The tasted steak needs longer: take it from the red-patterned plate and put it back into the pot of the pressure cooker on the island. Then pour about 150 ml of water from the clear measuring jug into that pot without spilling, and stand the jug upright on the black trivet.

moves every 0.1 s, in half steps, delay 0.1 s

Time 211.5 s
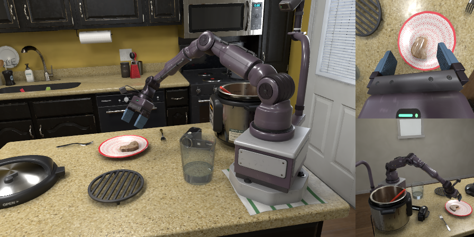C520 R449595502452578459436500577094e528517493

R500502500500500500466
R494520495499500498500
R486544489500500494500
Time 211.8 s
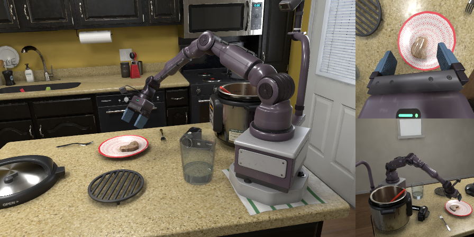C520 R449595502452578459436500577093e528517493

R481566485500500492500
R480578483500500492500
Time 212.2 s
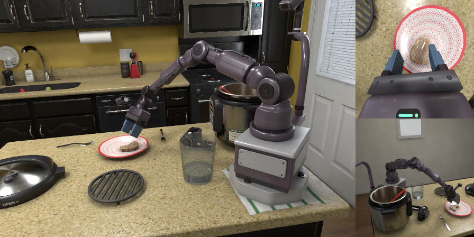C520 R445607500456580459436504577060e522526492

R492550494
R495536497
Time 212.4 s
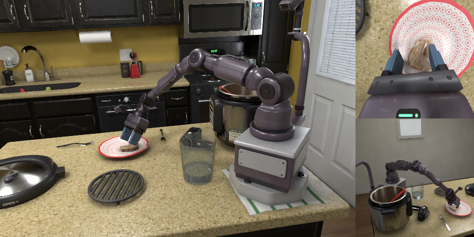C520 R444616498457580459436505576060e519534491

R498518501
R500506500
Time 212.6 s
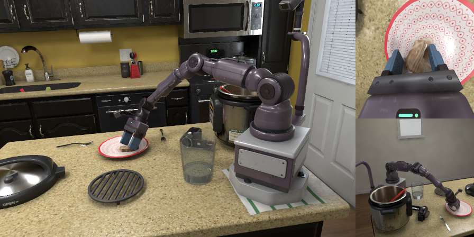C520 R443619498457580459436504576060e518535491

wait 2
R500502500502500499469
hold
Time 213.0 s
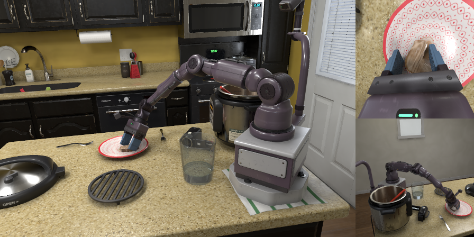C520 R443619498457580459436504576060e518536491

hold
hold
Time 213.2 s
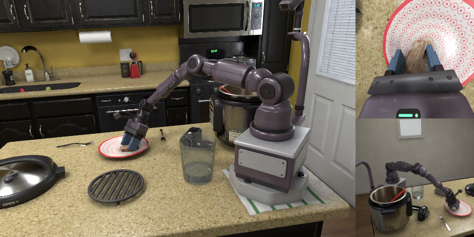C520 R443620498457581460436504576040e518536491

hold
hold
R502478499
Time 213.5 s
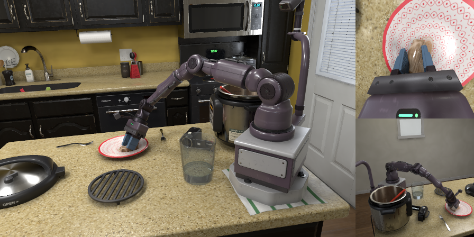C520 R443620498457581460436504576031e518536491

R502454499
R507428502500502500500
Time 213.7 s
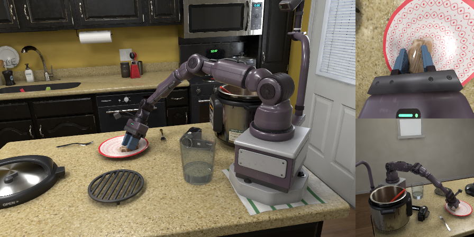C520 R443618498457581460436504576030e518534491

R519412501500506500500e532424503
R540406502500512500500
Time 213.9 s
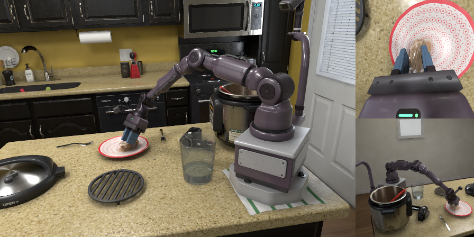C520 R444609498457581460437504577030e522524491

R562412504500522500500
R581422507500534500500
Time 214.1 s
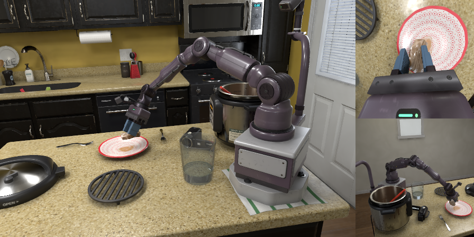C520 R449599498454581463441504581030e529512490

R594428507499546498500
R595434509501552498500
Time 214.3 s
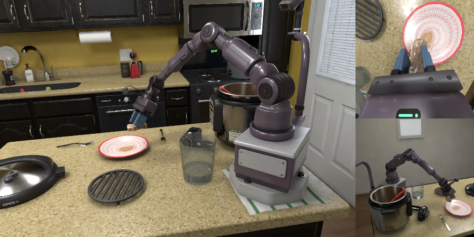C520 R459591499450581470453503588030e538501488

R593440510501554498500
R593442510501556498500
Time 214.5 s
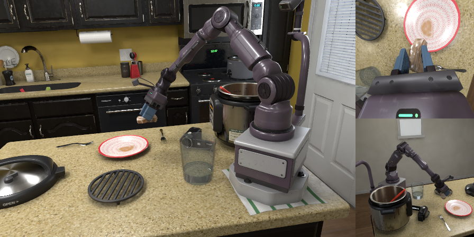C520 R469584500445582481471503596030e547491483

R593442512501558498500
R593442510499558498500
